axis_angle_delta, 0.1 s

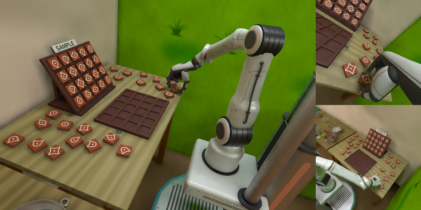R 388 -389 32, 1 -1 -100, 98 -22 1, 42, tips 22 23 176, 22 110 178, 9 62 105, -14 57 94, -30 55 85. Base. Camera 229 711 602, 19 -82 -55, -94 -31 14

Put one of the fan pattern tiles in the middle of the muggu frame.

position: -0.1 0.0 -0.2; thumb: 0.0 0.0 0.0; index: 0.0 0.0 0.0; middle: 0.0 -0.1 -0.1; ring: -0.1 0.0 0.0; little: 0.1 0.0 0.0
